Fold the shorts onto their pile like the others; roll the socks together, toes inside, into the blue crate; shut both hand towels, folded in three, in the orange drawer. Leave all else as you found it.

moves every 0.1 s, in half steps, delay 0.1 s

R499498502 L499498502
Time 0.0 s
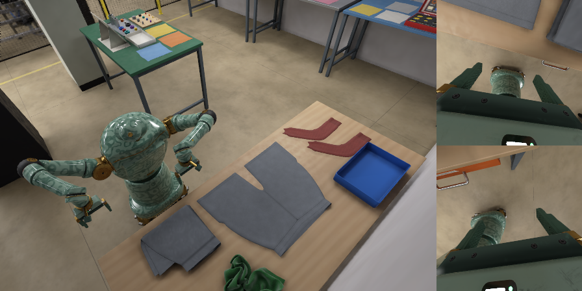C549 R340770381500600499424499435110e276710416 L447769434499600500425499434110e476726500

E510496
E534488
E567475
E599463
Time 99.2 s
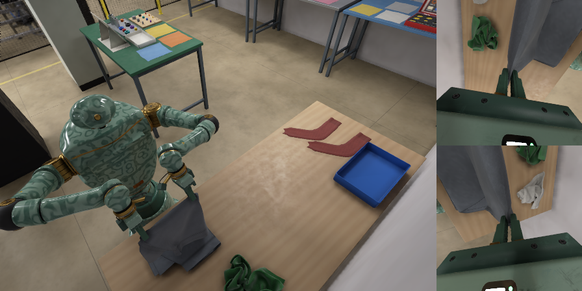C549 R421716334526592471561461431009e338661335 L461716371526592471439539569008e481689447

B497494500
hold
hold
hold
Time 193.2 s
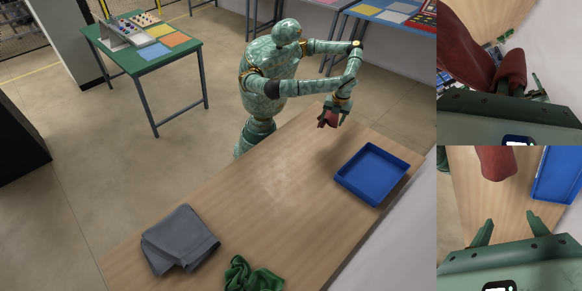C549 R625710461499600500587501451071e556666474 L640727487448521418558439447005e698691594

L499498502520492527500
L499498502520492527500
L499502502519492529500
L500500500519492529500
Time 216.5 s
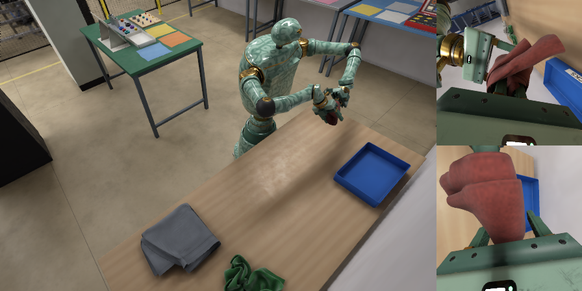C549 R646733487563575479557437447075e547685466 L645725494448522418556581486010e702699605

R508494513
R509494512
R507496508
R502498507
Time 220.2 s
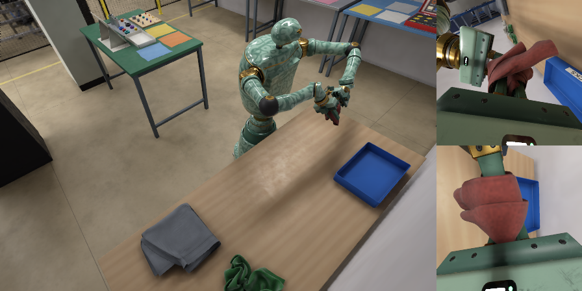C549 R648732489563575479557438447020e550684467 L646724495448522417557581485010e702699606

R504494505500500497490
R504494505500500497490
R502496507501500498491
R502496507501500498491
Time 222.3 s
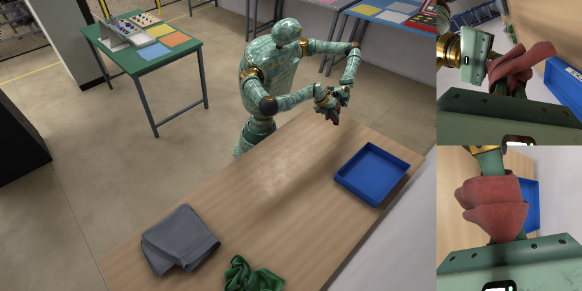C549 R647732489563575479557437446017e550684467 L646724495448522417557581485010e702699606

L498500506
L501498508
R502496504 L503498512
L505496514
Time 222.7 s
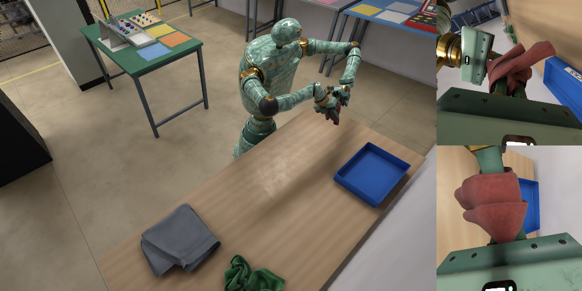C549 R648732490563575480557437447015e550684467 L646724496448522417557581485010e702699607

L505496514
L507496515
R500498497 L507496515
L508496516
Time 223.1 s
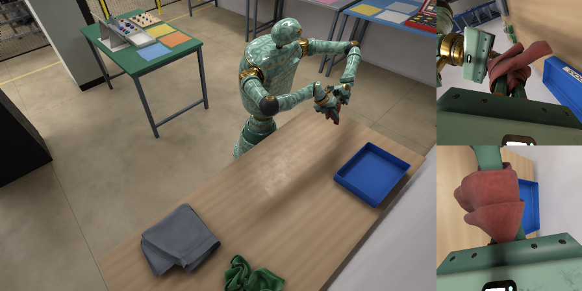C549 R648732490564574479556437447014e550684467 L648724498448522418557581486010e703699610

L508494516500500500497
R498500499500500500490 L508494513500500500495
L506496512500500500503
R497500498500502500494 L507496510
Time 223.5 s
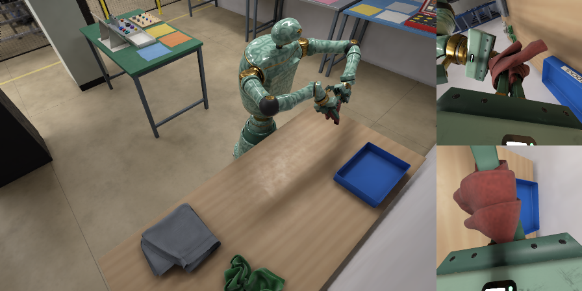C549 R648731490564574480556437447012e550684467 L649723501448522418557581486006e703698613

R497500498500502500494 L506496509
R499500502500500500494 L502496504
hold
hold
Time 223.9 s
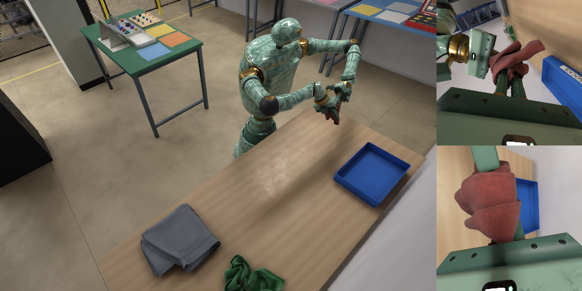C549 R648731490564574479556437446012e550684467 L650723502448522418556581486009e703698615

hold
hold
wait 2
L500500503
L501498506
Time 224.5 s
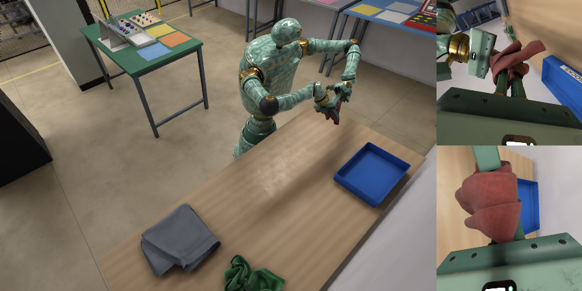C549 R648732490564574479556437446012e550684467 L650722502448522418556581486009e703698615

L501498506
L504498508
L506496509
L506496512
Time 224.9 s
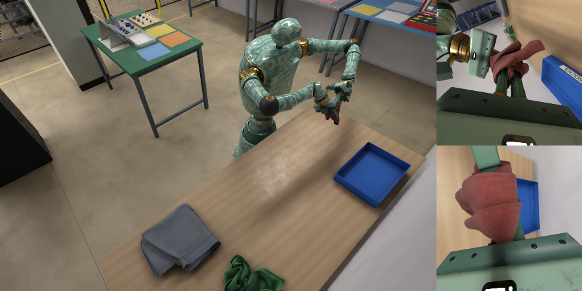C549 R648732490564574479556437446012e550684467 L651722503448522418557581486009e704699616

L505496514
L507496515
L511494516
L510494517
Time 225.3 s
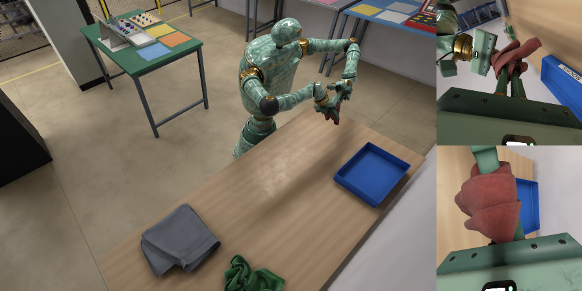C549 R648732490564574479556437446012e550684467 L652722506448522418557581486009e704698619

L510494517
L510494517
L511494518
L512494521
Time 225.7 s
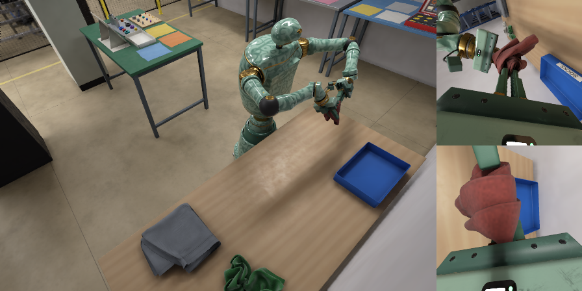C549 R648732490564574479556437446012e550684467 L655721509448522418557581486009e704698624

L512494521
L513492522
L515492526
L515492526
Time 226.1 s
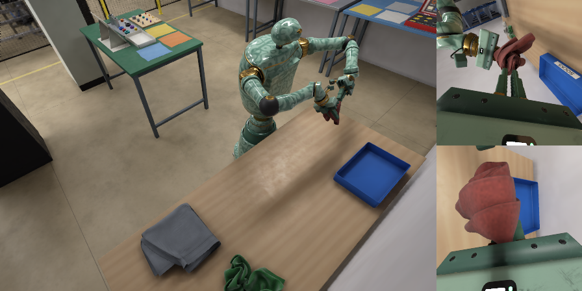C549 R648732490564574479556437446012e550684467 L658719514448522417557581486009e704699629

L514494525
L511494518
L508496513
hold
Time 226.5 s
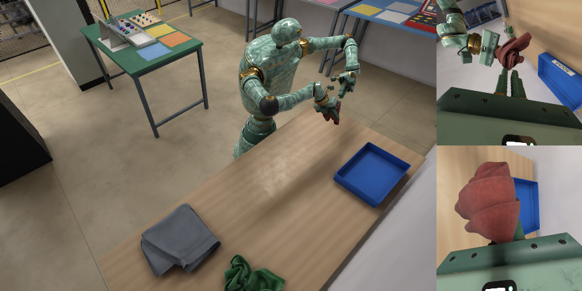C549 R648732490564574479556437446012e550684467 L661718519448522418557581485009e703699635

hold
hold
L499498502
L499498502
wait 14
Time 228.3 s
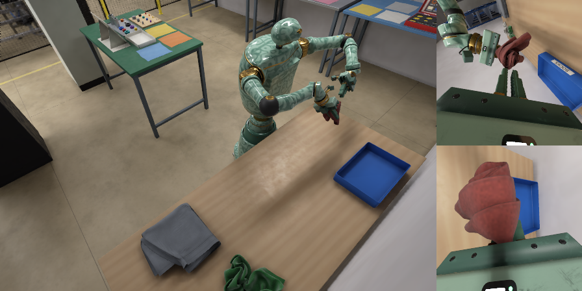C549 R648732490564574479556437446012e550684467 L661718520448522418556581485009e703699636

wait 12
L498500503500502497500
L492500507496508489500
L484502515491518476500
L475508524485528459500e500490500
L469514535479540445500e500486500
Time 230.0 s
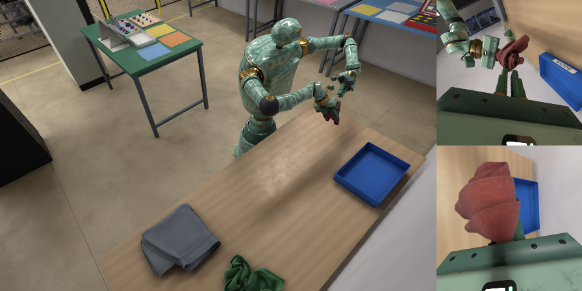C549 R648732490564574479556437446012e550684467 L660718521444524420562575479009e703699636

L467520548473554433500e500488500
L472528559468566422500e500490500
R500498500 L483538567464574414500e500492500
L498546573462584410500e500488500
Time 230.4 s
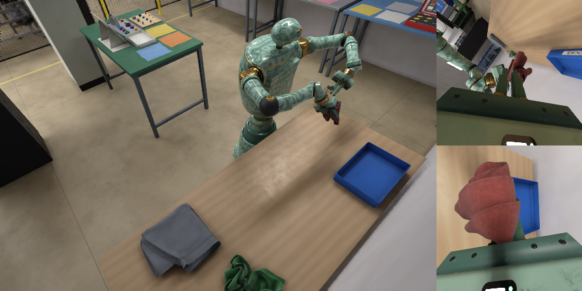C549 R648732490564574479556437446012e550684467 L653723531433540438574532441009e703697637

L517550577463592408500e500488500
L539548579467598411500e498484499
L560544577473602413500
L575536570478602419500
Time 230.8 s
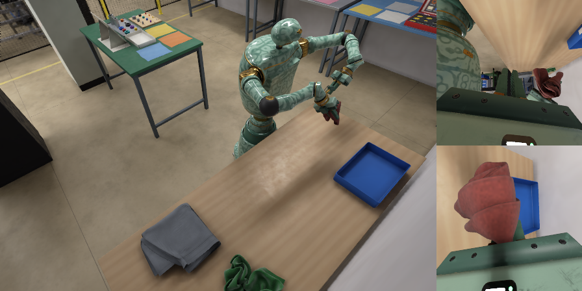C549 R648732490563574479556437446012e550684467 L656733547439572466521474406009e702694637

L585528563486598425500
L591514552494590434500
L587502544501580441500
L578494535504568451500
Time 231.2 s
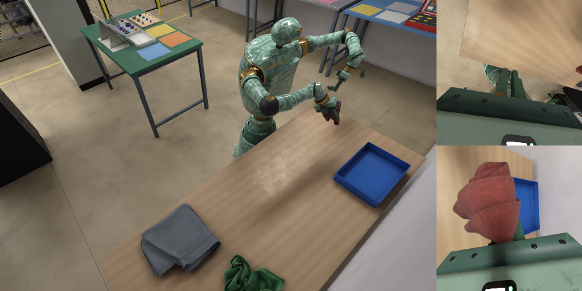C549 R648732490564574479556437446012e550684467 L674739560471595489440473425009e702692638

L563490526506552462500
L547490517507536473500
L527494510505520484500
L511496506503508492500
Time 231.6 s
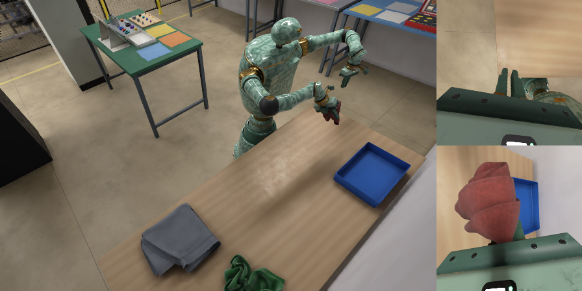C549 R648732490564574479556437446012e550684467 L688738566497600499410496456009e702690638

hold
hold
L498500499
hold
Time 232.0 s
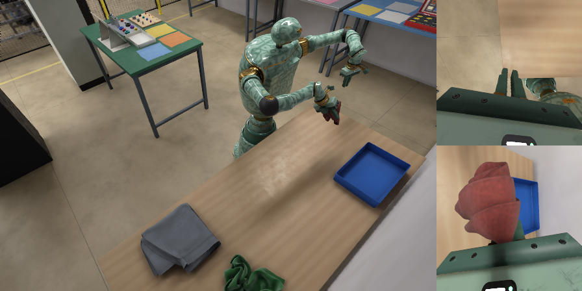C549 R648732490564574479556437446012e550684467 L689737567500600500409500459009e702690638

hold
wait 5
B501500500
B504500500
B508499500
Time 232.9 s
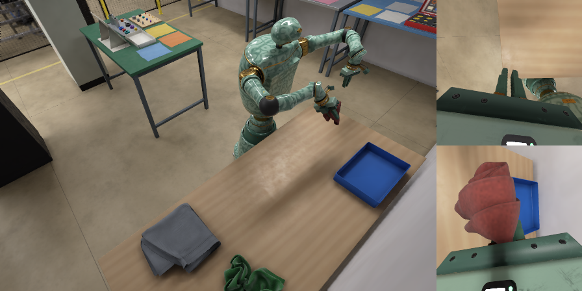C549 R648731490564574479556437446012e550684467 L689737567500600500409500459009e702690638

B513498500
B517498500
B519498499
B521498499
